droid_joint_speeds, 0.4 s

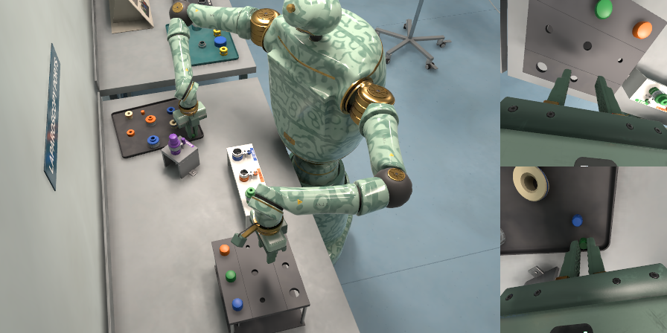R joints 98 62 -120 123 -130 77 -41, 380 -285 27, 0 0 -100, -100 10 0, 13. L joints 110 56 -95 86 134 -116 -124, 538 362 231, 0 0 -100, -23 -97 0, 40. Torso joints 285. Base. Camera 920 810 1254, -38 -52 -76, -80 59 0

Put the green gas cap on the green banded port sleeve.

[0.33, 0.01, -0.02, 0.18, 0.16, 0.21, -0.15, 1.00, 0.01, 0.00, 0.00, 0.00, 0.01, -0.01, 0.00, 0.64, -0.005, 0.000, 0.000, 0.000]
